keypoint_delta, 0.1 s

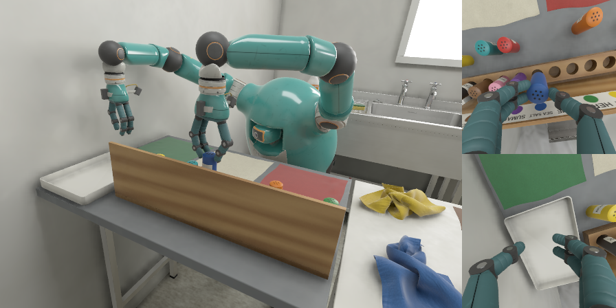R -354 283 861, 1 100 2, 73 1 -68, 44, tips 0 -31 146, 12 29 147, -12 30 147. L -35 251 601, 1 100 1, 76 0 -65, 27, tips 0 22 145, 12 -21 146, -12 -23 147. Base. Camera 425, 2 38 92, 100 -5 0

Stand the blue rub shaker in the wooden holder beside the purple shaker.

R500500500497500503503500497t500500500i500500500m500499500 L495523499490499511509499486t500489496i500507498m500510497 B500500500
